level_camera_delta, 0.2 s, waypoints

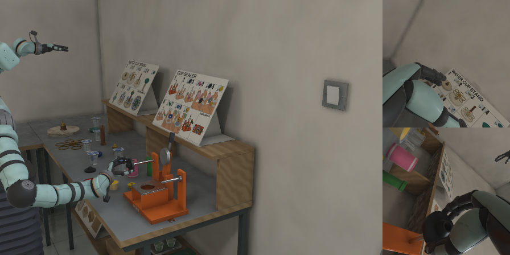R -263 583 1481, 85 1 53, -49 -37 79, 50, tips 13 8 104, 19 70 105, 4 71 105. L -665 133 1991, 99 15 7, 7 -4 -100, 81, tips 13 10 103, 18 -89 104, 3 -89 105. Base. Camera 731, 0 27 96, 100 0 0

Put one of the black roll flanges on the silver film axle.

R516500510501500499486t501520497i498487498m500492499 L500500500500500500500 B500500500
